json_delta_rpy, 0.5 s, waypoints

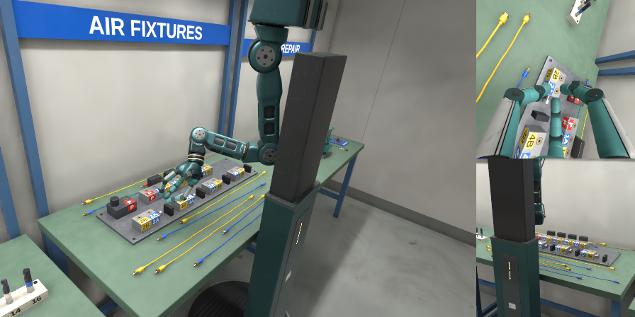R 243 258 147, 32 60 -74, 94 -9 33, 18, tips 0 -17 152, 15 9 152, -15 9 152. Base. Camera -421 887 730, 48 -78 -41, -82 -57 12

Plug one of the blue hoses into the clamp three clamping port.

{"arm": {"position": {"x": -31.1, "y": -7.5, "z": -85.2}, "rotation": {"roll": 8.4, "pitch": -5.1, "yaw": 21.1}, "index": {"index_x": 0.3, "index_y": 0.0, "index_z": 0.1}, "middle": {"middle_x": 0.3, "middle_y": -0.3, "middle_z": 0.2}}}
